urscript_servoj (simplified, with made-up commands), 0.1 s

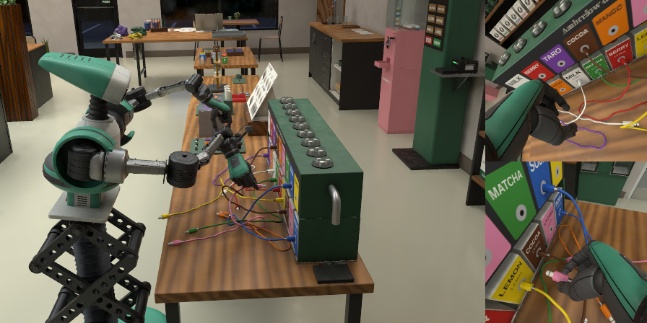R joints 88 -1 -84 71 40 -112 168, 587 37 133, 55 13 -83, -1 -99 -16, 3, tips 13 34 125, 15 60 126, 7 45 63, -10 43 55, -22 42 51. L joints 96 84 -67 123 73 -83 48, 471 331 263, 0 0 -100, -98 -18 0, 13, tips 15 -27 124, 15 -67 126, 6 -44 74, -10 -40 66, -21 -39 60. Torso joints 227. Base. Camera 452 -1653 875, 5 93 -36, 100 -6 -2
right: servoj([1.5287, -0.0214, -1.4596, 1.2446, 0.7063, -1.9482, 2.9250])
right: rq_move(246)
right: set_thumb([0.013, 0.034, 0.125])
right: set_index([0.015, 0.060, 0.126])
right: set_middle([0.007, 0.045, 0.063])
right: set_ring([-0.010, 0.043, 0.055])
right: set_little([-0.022, 0.042, 0.051])
left: servoj([1.6721, 1.4603, -1.1639, 2.1434, 1.2785, -1.4498, 0.8464])
left: rq_move(220)
left: set_thumb([0.015, -0.027, 0.124])
left: set_index([0.015, -0.067, 0.126])
left: set_middle([0.006, -0.044, 0.074])
left: set_ring([-0.010, -0.040, 0.066])
left: set_little([-0.021, -0.039, 0.060])
set_torso([0.227])
set_base([0.000, 0.000, 0.0000])

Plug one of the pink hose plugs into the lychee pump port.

right: servoj([1.5602, 0.0200, -1.3410, 1.3137, 0.7245, -1.9085, 2.9870])
right: rq_move(255)
right: set_thumb([0.018, 0.062, 0.114])
right: set_index([0.020, 0.033, 0.114])
right: set_ring([-0.010, 0.043, 0.056])
right: set_little([-0.021, 0.041, 0.051])
left: servoj([1.6714, 1.4598, -1.1647, 2.1430, 1.2774, -1.4493, 0.8466])
left: rq_move(219)
left: set_index([0.015, -0.067, 0.125])
left: set_ring([-0.010, -0.041, 0.066])
set_base([0.000, 0.000, -0.0003])
